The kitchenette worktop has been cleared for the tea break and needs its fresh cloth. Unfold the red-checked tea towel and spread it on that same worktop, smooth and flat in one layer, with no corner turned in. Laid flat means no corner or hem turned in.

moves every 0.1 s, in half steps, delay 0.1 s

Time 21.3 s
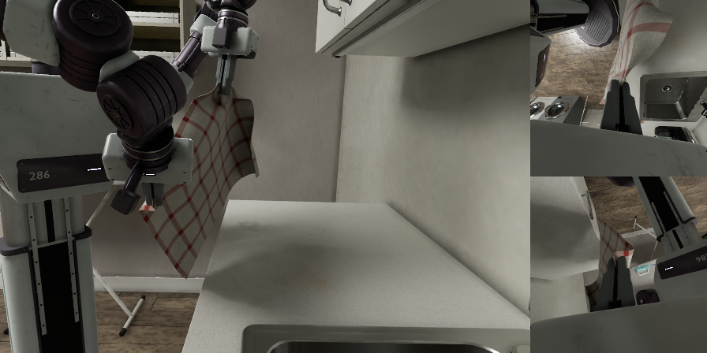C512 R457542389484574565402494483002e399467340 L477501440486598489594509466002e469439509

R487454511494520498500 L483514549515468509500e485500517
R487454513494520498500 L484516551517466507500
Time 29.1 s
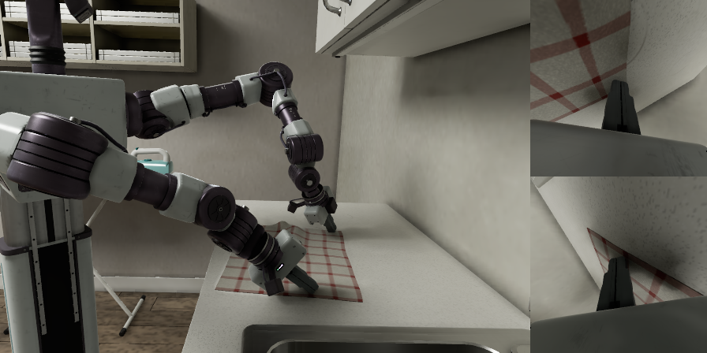C512 R533594413574564521436577491000e432519366 L557595498547582533539447575000e506487507

R520504495 L532504500
R520504497 L532504500
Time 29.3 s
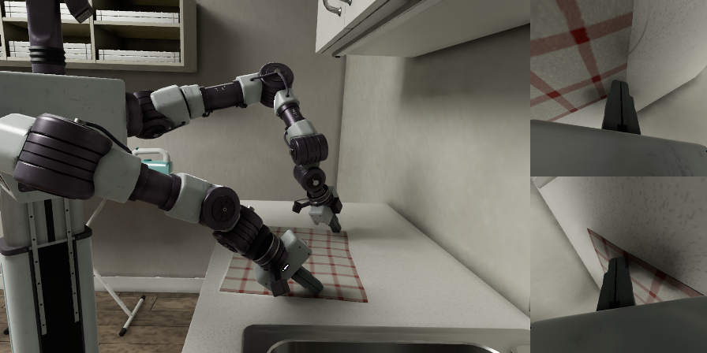C512 R535594413574564521436577491000e433520367 L560595498547582533539447575000e506487506

R520502497 L532502500
R518494497e505514516 L528494500
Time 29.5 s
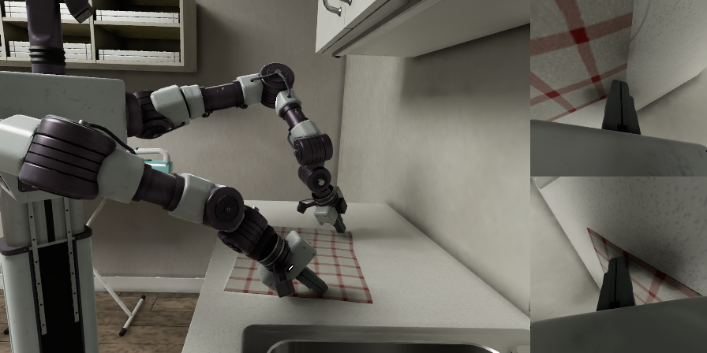C512 R537594412574564521436577491000e434521369 L564595498547582533539447575000e507488504

R512482497500500500510e500504506 L520482499500500500510
R496462496500500500508 L506462498500500500508
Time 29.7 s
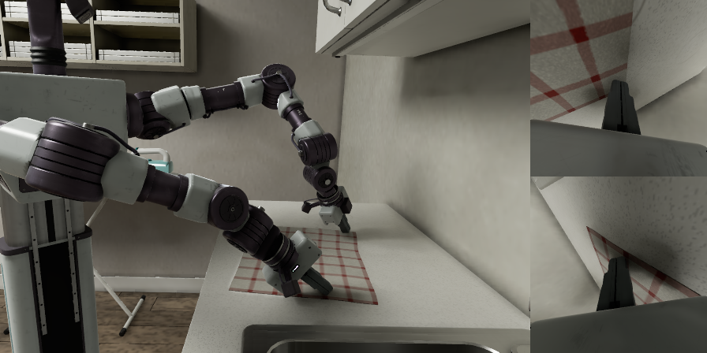C512 R539594412574564521436576491000e434522370 L567595498547582533539447575000e507488504

R477444492500500500519 L492442497500500498517
R451434485 L476434498
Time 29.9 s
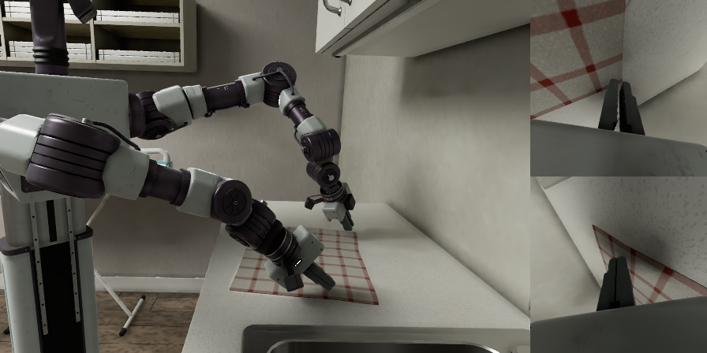C512 R539589412574564521436576491000e434520369 L568591498547582533540447575006e507486504

R432432481500500500536 L468432498500500498530
R422434477 L462434497
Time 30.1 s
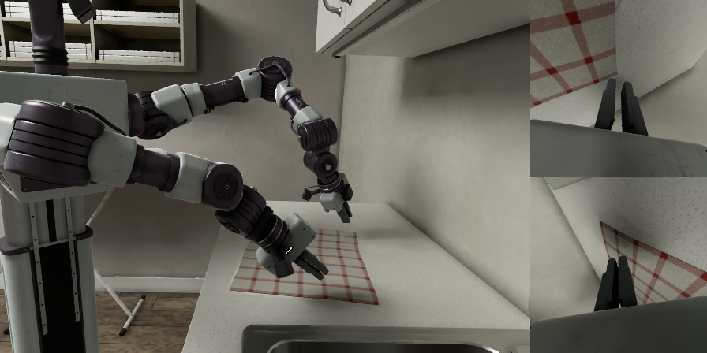C512 R533582410574564521436576491007e432515363 L565584497547582533539447575015e505482507

R416436476500500500540 L460436497502500500533
R414436476e452444437 L460438497
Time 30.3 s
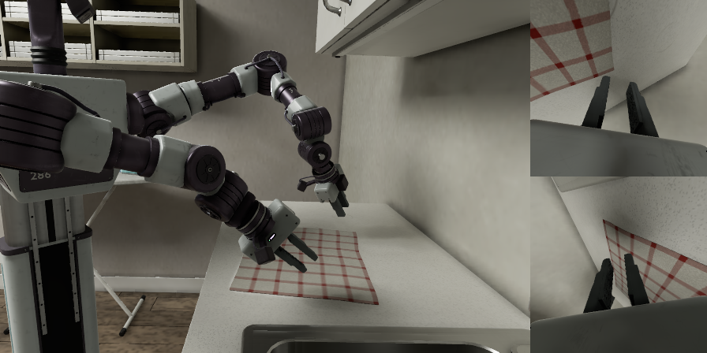C512 R525576407574564521436576491025e428509356 L561577497548582532539447575033e502478510

R416438476500498500533e452444445 L462438497500500500525
R427448481e457454457 L464446499
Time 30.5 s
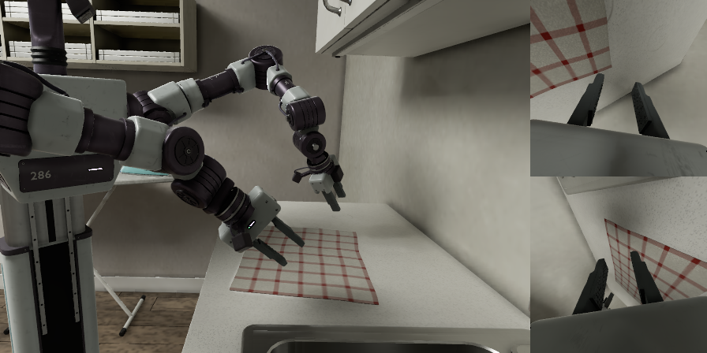C512 R516569405574564521436577491043e423503348 L558571496548582533539447575051e499474512

R441460484e466466468 L472458498
R467478492 L484478499502498502500
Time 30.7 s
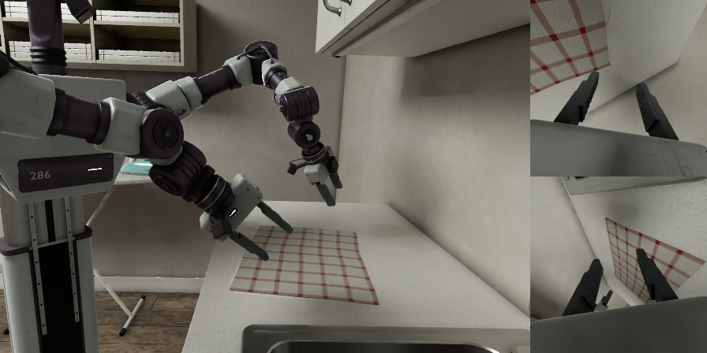C512 R509564403574564521437577490061e418498343 L554565496548582532539447575062e496471514

R490492497 L494492500
R498500500
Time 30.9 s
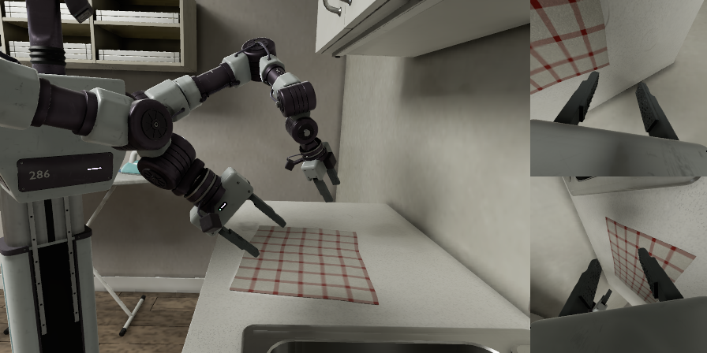C512 R506562402574564521436577490062e415495341 L553563496547582533539447575062e495469514

hold
hold
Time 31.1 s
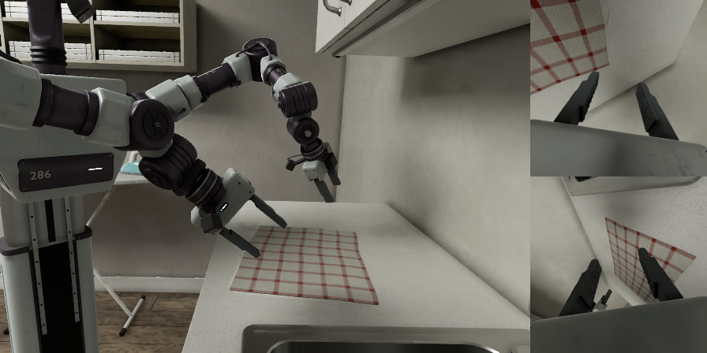C512 R507562402574564521436576490062e415495341 L553564496547582533539447575062e496469514

hold
hold
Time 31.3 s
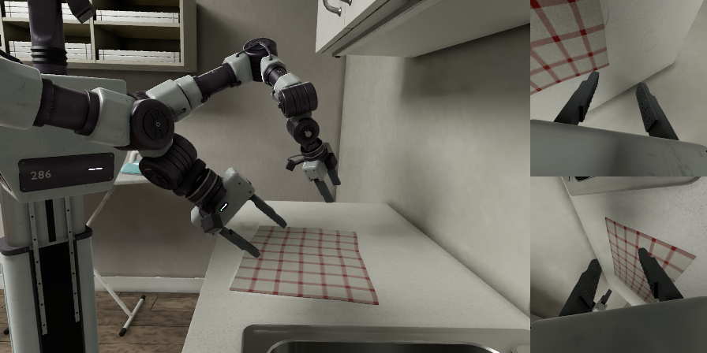C512 R507562402574564521436576490062e415495341 L553564496547582533539447575062e495469514

L496498498
hold
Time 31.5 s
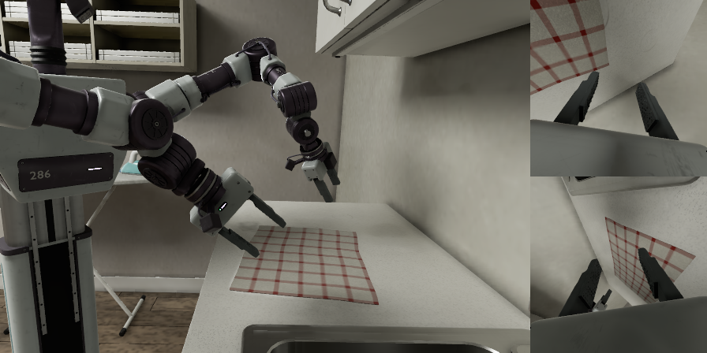C512 R506562402574564521436576490062e415495341 L553563496547582533539447575062e495469514

L496498500
hold
